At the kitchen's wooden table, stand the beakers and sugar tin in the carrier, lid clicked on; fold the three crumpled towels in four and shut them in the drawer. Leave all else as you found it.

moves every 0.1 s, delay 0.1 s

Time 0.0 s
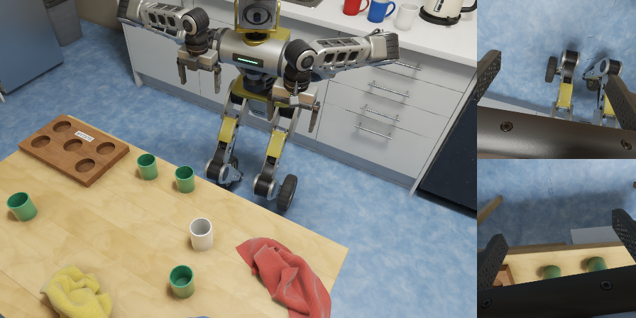C547 R472674492500600500592500460110e416632537 L538672445500600500408500540110e601631479

hold
R498496500 L500496501
R496489501499499500500 L499490501499501500500
R491478502497499501500 L498479502497501501500
R487468504496499502500 L496468504496501502500
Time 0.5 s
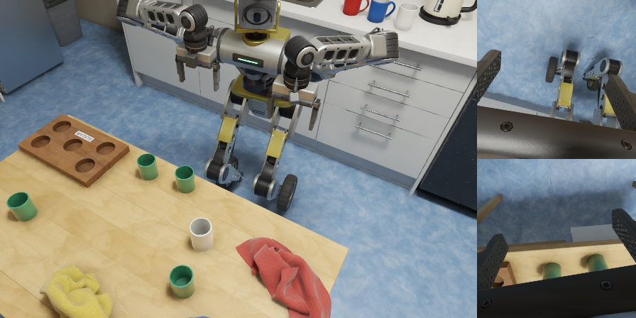C547 R470671493500600499592500461110e416632538 L538669446500600499409500540110e601631479

R484461505496498502500e501487517 L496462505496502502500
R483458504496498501500e504481522 L496460504496502502500e491485510
R483457504496498502500e508479525 L496459505496502502500e490484511
R482457505495498502500e509481522 L495459505496502502500e488485510
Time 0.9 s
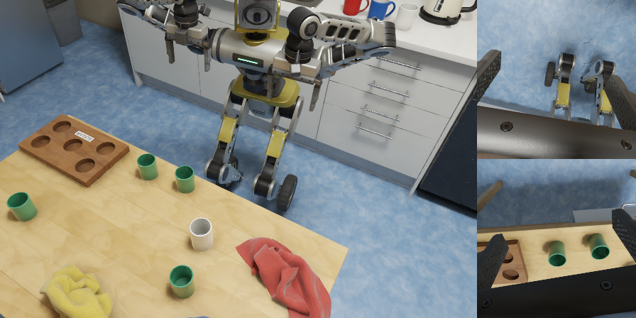C547 R463653495498600492593499463110e417626545 L537652448496600493410500543110e598626482

R483457504495498502500e508487515 L496459505495502502500
R483458504496498502500e508489511 L496459504495502502500
R483458504496498502500e514484516 L496460504496502502500
R483459504495498502500e521478524 L496461504496502502500
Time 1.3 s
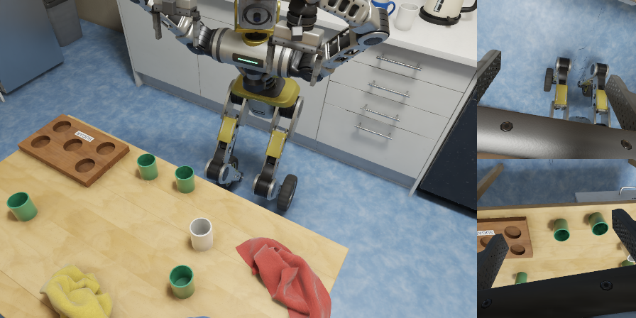C547 R456634497495599486594500467110e421620552 L535634450492599486411500545110e593619487

R486466504496499502500e522480523 L496467504496502501500e483485513
R491477502497499501500e518485515 L497478503497501501500e487486515
R495488500e511492508 L499489501e493492510
R498495500 L500496500
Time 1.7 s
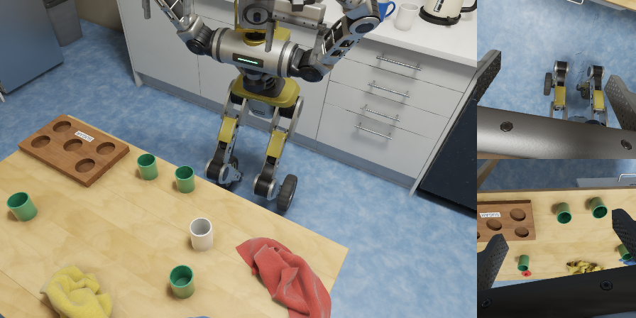C547 R451621498494598480595499469110e429612561 L533621451490598482412500547110e586613492

hold
hold
B501500500
B508500500
B521500500
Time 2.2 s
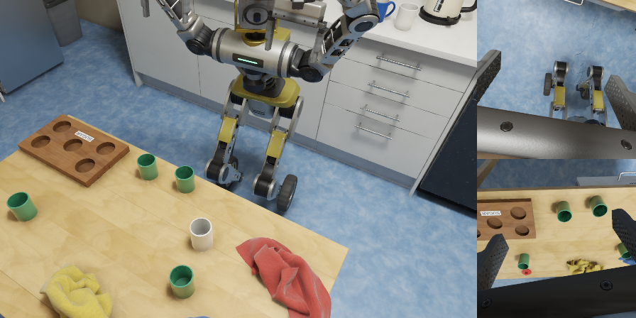C547 R450621498494598480595500469110e430611561 L533621451490598482412500547110e585613493

B535500500
B546500500
B554500500
B559500500
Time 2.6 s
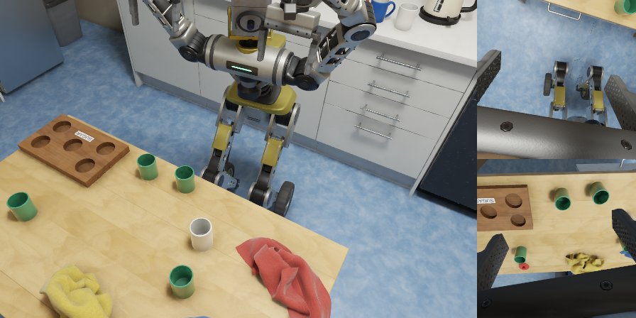C547 R442621480494598480595500469110e422611543 L526621433490598482412500547110e577613475

B561500500
B559500500
B553500499
B544500499
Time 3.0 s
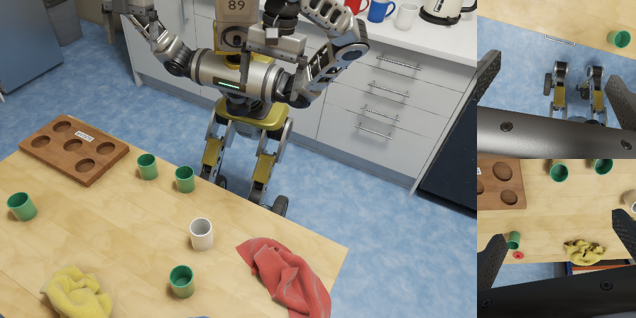C547 R432621456494598481595500468110e412611519 L515621409490598482412500547110e567613451

B533500500
B521500500
hold
hold
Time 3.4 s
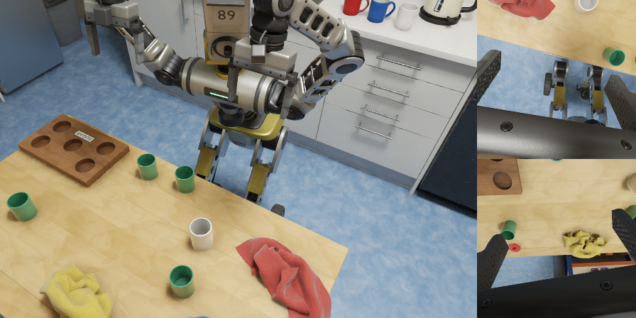C547 R428621447494598481595500468110e408611510 L511621400490598482412500547110e563613442

hold
hold
hold
hold
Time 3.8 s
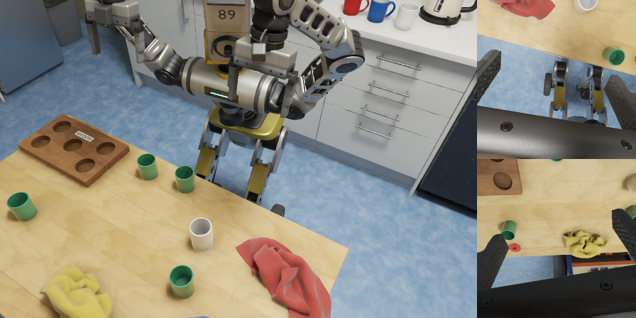C547 R428621447494598480595500468110e408611511 L511621401490598482412500548110e563613442

hold
R500498500 L500498500
R500492500e500492500 L500492500e500492500
R500484500e500483500 L500484500e500483500
R500477500e501478499 L500477500e499478500
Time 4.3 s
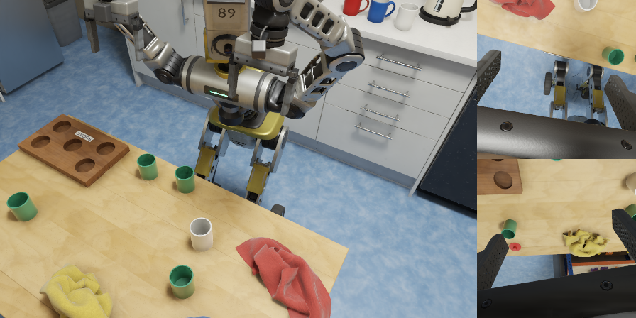C547 R428617447494598480595500468110e409607510 L511617400490598482412500548110e563609442

R500473500e505476499 L500473500e495477502
R500476500e503478500 L500476500e497478501
R500480500e499480500 L500480500e501480499
R500480500e500479500 L500480500e500479500
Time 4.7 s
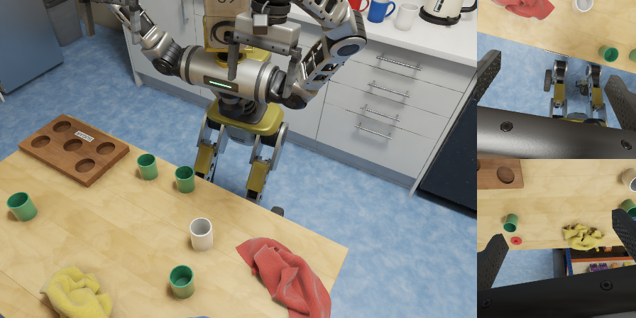C547 R428606447494598480595500468110e410598510 L511607401490598482412500548110e562599442

R500480500e500479500 L500480500e500479501
R500480500e499480500 L500480500e501480499
R500481500e497481500 L500481500e502481498
R500486500e495482502 L500486500e505481499
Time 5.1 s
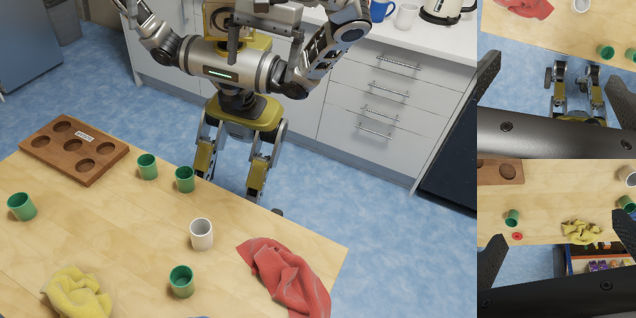C547 R428597447494598480595500468110e409589510 L511598401490598482412500548110e562590442

R500493500e496489502 L500493500e504489500
hold
hold
hold
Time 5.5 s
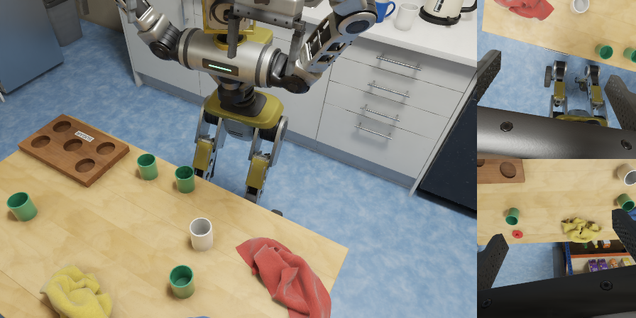C547 R428596447494598480595500468110e408586510 L511596400490598482412500547110e563588442

hold
R500504500
R500511500501501500500
R500520501
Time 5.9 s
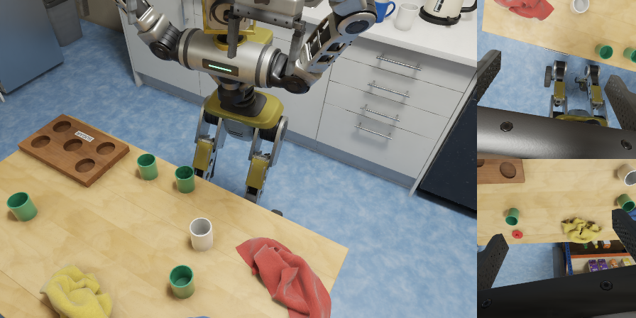C547 R428597447494598481595500468110e408586511 L511596401490598482412500548110e563588442

R501528501502501499500
R502537501503502499500e485508506
R502544500503503499500e485509507
R502546501503503498500e484511505
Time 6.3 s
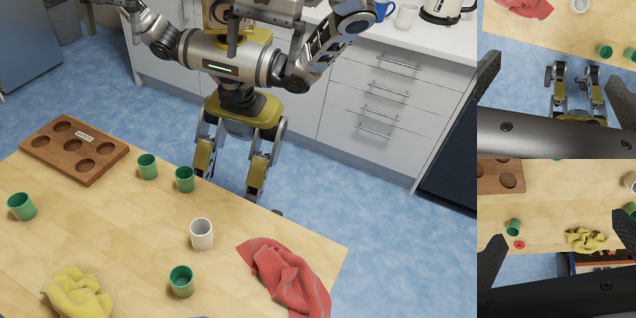C547 R429611448494599484594500466110e402589513 L511596401490598482412500548110e563587442

R501546501503502498500e485511502
R501545501503502499500e483514497
R502546501503503499500e481517493
R502546500502503499500
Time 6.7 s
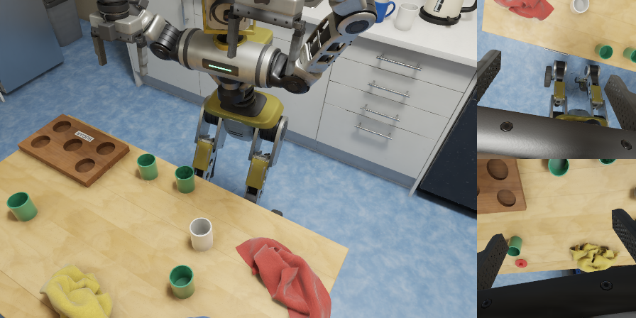C547 R430634448496599489592500461110e393596513 L511596401490598482412500548110e563588442

R501545500502502499500
R501545501503502498500e491511494
R502546501503503498500e493510493
R502546501503503499500e493510491
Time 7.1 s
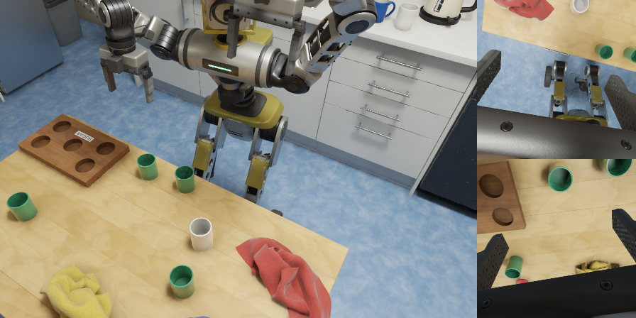C547 R430655448497600493591499458110e389602510 L511596401490598482412500547110e563588442

R502546501503502499500e494510489
R502546501503502499500e495510487
R502545501503502499500e496510486
R501539501502502499500e497509487
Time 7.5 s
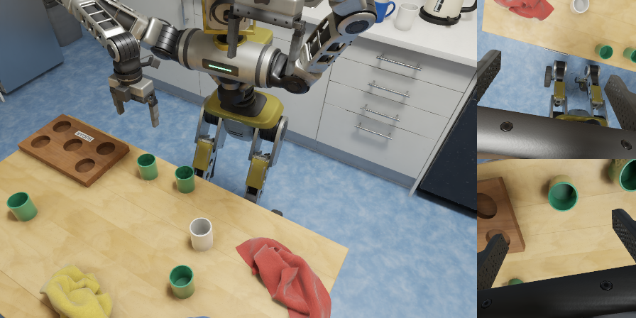C547 R431673449499600497589500455110e387605506 L511596401490598482412500548110e563588442

R501532501502502499500
R501522501
R501513500
R500506500500501500500
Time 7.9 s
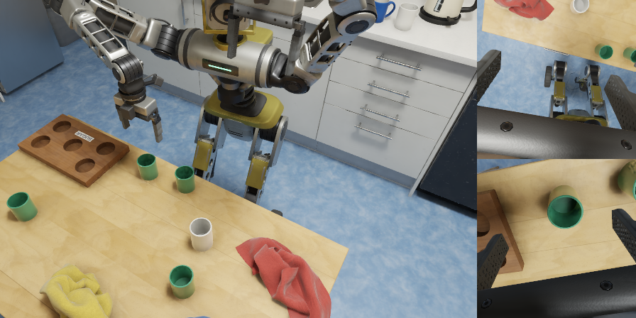C547 R431685449500600500588500453110e386609500 L511596400490598482412500548110e563587442

hold
hold
hold
R500506497500500500478
R500513494500501500500
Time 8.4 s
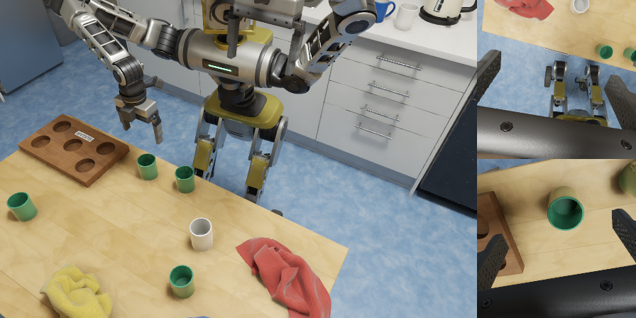C547 R431686449500600500588500452110e386609500 L511596401490598482412500547110e563588442

R499518492500503500500
R499521492500504499500
R499524492500504499500e496516486
R500527492499504500500e496518485
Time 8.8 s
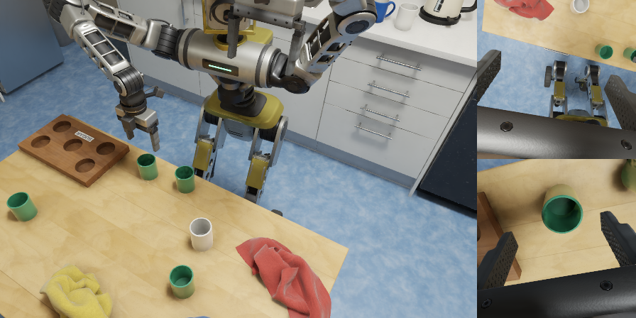C547 R431693446500600500586500449088e386612495 L511596401490598482412500547110e563588442

R500528494499503500500e496519486
R500527496e495521488
R500526498e497518490
R500524499e499514491
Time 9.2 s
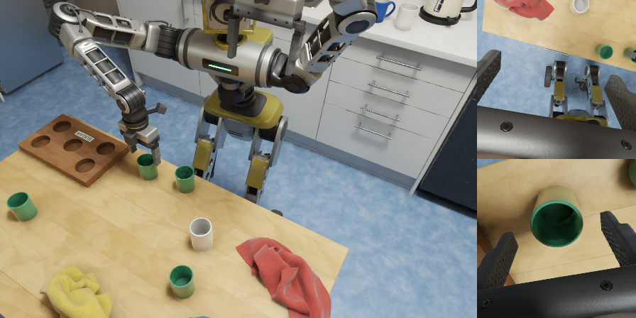C547 R431705443500600500584500445088e384620489 L511596401490598482412500547110e563587442

R500520500e497516493
R500516500e495518496
R499510500e497512498
Re499504500
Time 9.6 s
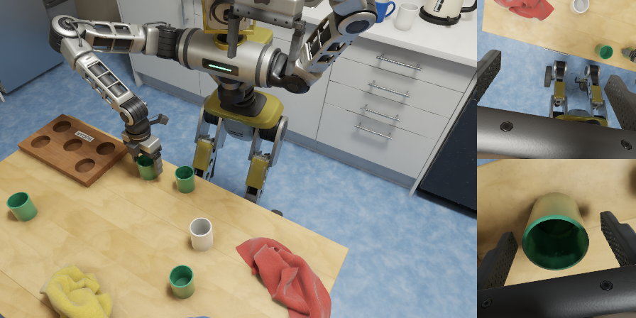C547 R431715443501600500584499445088e382629486 L511596401490598482412500547110e563588442

hold
hold
R500499500500500500495
hold
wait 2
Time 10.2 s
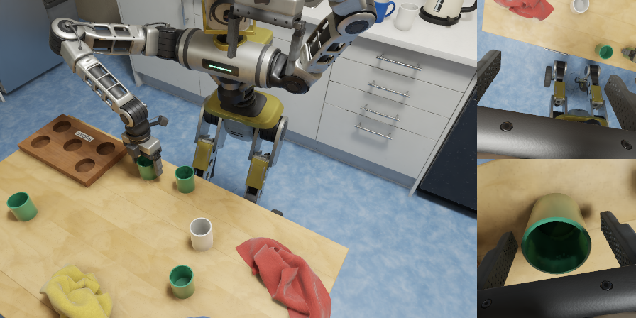C547 R431715443501600500584499445088e382629486 L511596401490598482412500548110e563588442

hold
R500500500500500500495
R500500500500500500495
R500500500500500500495
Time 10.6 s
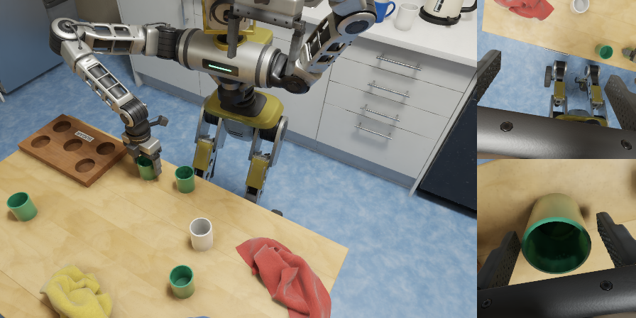C547 R431715443501600500584499445078e382629486 L511596401490598482412500548110e563588442

R500500500500500500495
R500500500500500500495
R500500500500500500495
R500500500500500500495
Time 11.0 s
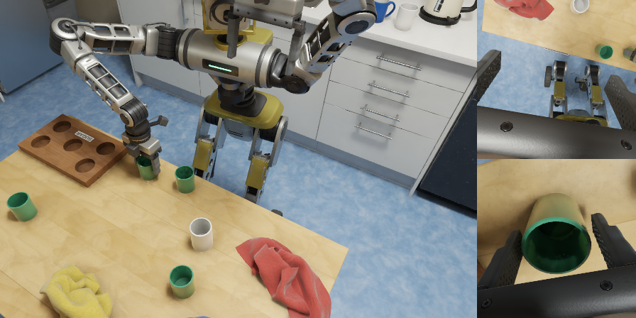C547 R431715443501600500584499445068e382628486 L511596401490598482412500547110e563588442

R500500500500500500495
R500500500500500500495
R500500500500500500495
R500500500500500500495
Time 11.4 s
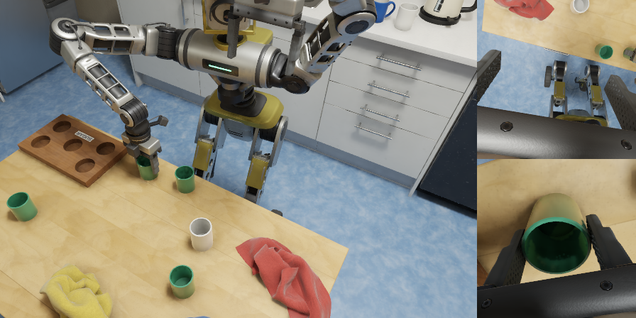C547 R431715443501600500584499445058e382629486 L511596401490598482412500547110e563588442

R500500500500500500495
hold
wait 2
R500494500
R500488500
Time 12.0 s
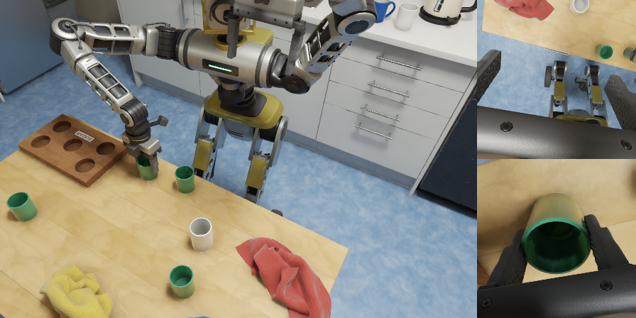C547 R431715443500600500584500445057e382628486 L511596401490598482412500547110e563588442

R498482501
R495480503
R489481507500502500500
R483483510500503500500
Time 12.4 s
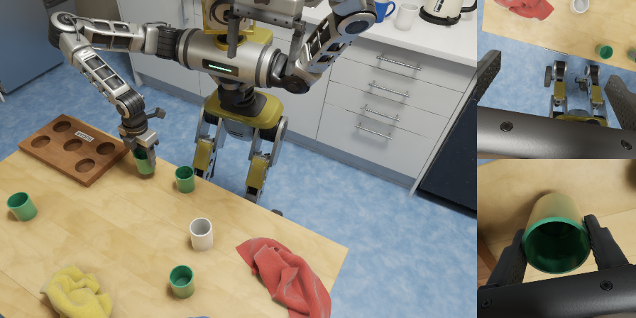C547 R429707444501600499584499445057e381626489 L511596401490598482412500548110e563588442

R477486512501503500500
R472490514501504501500
R470493516500504501500
R470494516500504500500e486514536
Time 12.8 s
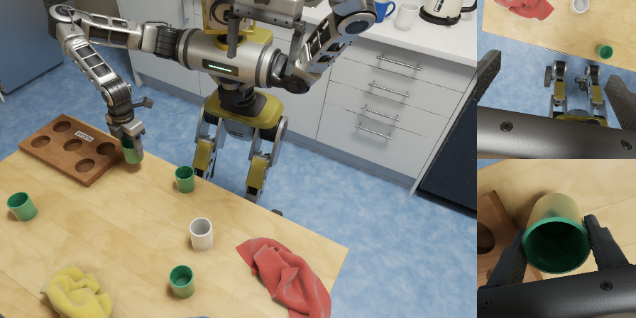C547 R419702450500600500580500440057e376626502 L511596400490598482412500548110e563588442

R469497516501504500500e488517535
R469500516501504501500
R470502516500504501500e493522532
R471503516500504500500
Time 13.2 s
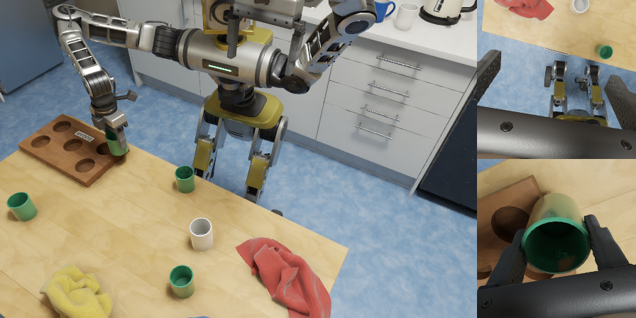C547 R404701458500600500576500435057e370636521 L511596400490598482412500548110e563588442

R473504514500504500500
R477504512500503501500
R482503510500502501500
R486502507
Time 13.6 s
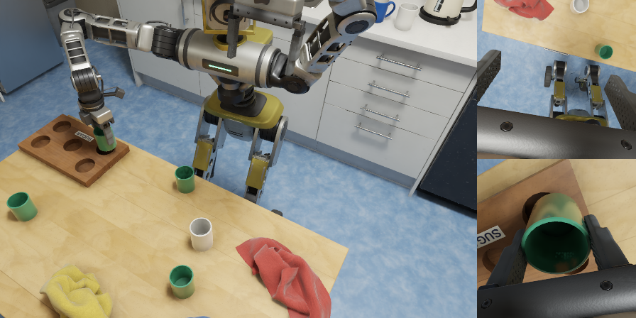C547 R395703463500600500573500432057e370641530 L511596401490598482412500548110e563588442

R492501503500501500500
hold
R500499500
hold
R500500500
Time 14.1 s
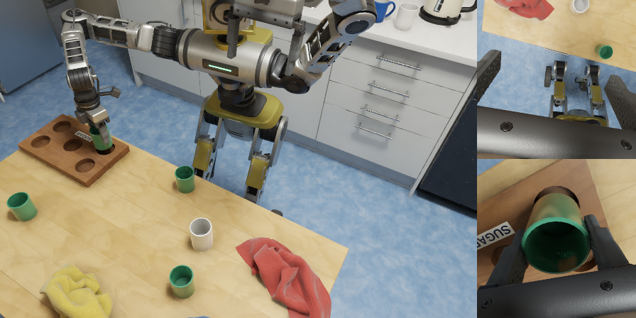C547 R392703465500600500572500431057e370643534 L511596401490598482412500547110e563588442

R501502500
R501504500
R501504500
R500504500
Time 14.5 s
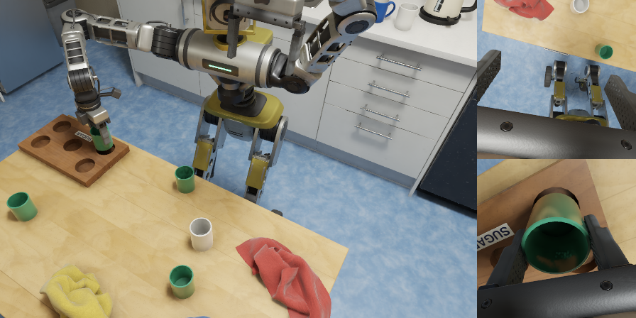C547 R392705465500600500572500431057e370643533 L511596401490598482412500547110e563588442

R500504501
R500504501
R500504500
R500504500
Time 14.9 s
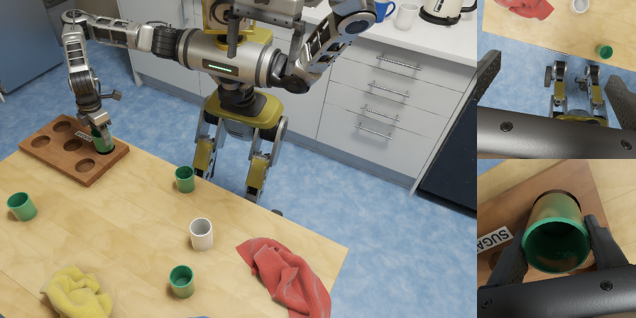C547 R392706465500600500572500431057e370644534 L511596401490598482412500548110e563588442

R500504500
R500504500
R500504500
R500504500
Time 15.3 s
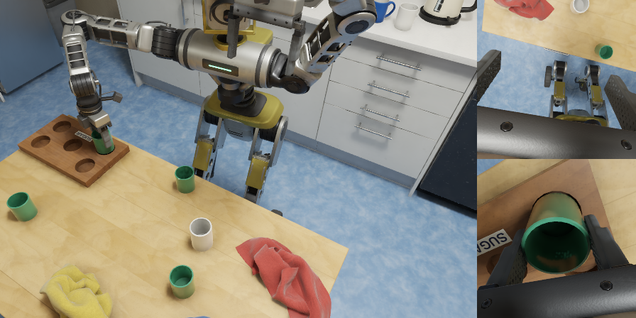C547 R392708465500600500572500431057e370644533 L511596401490598482412500548110e563588442

R500504500
R500505500
R500505500
R500504500
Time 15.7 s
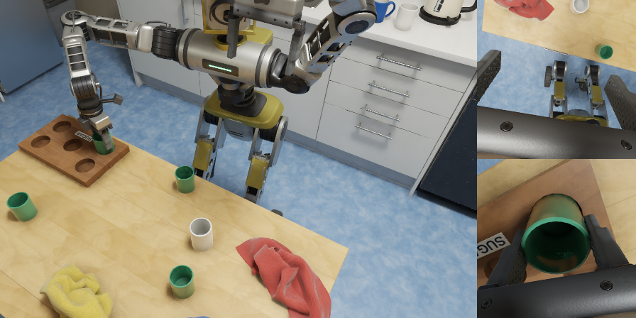C547 R392711465500600500572500431057e370644533 L511596401490598482412500548110e563588442

R500504500
R500504500
R500504500
R501504500
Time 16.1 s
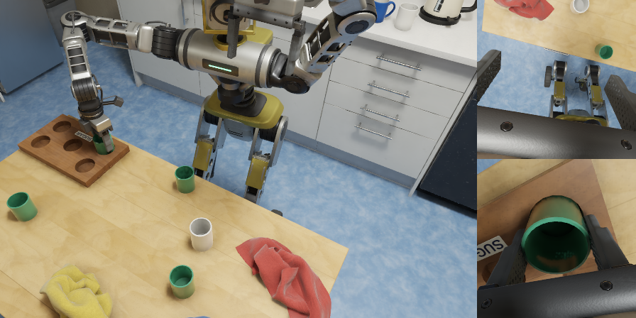C547 R392712465500600500572500431057e370645533 L511596401490598482412500547110e563588442

R500504500
R500500500
hold
hold
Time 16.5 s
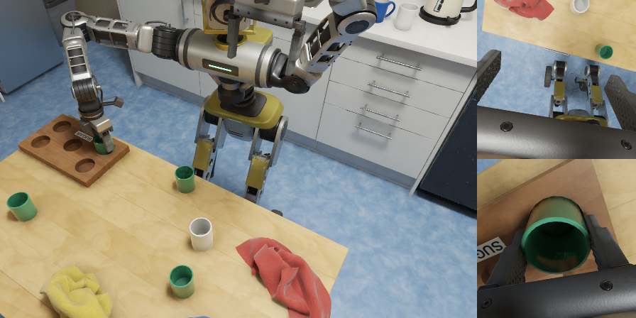C547 R392713465500600500572500431057e370645533 L511596401490598482412500547110e563588442

hold
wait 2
R501500500500500500531
hold
R500500500
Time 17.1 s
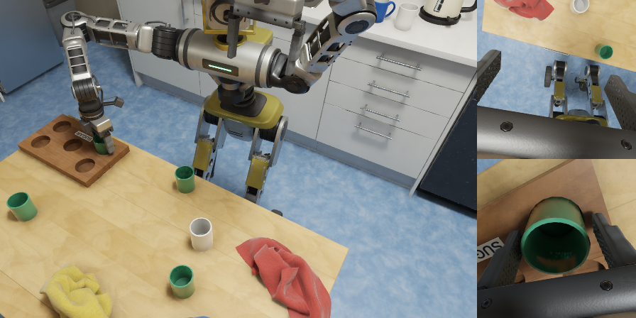C547 R392713465500600500572500431088e370645533 L511596401490598482412500547110e563588442

hold
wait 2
R500496500
R500492500
R500487500
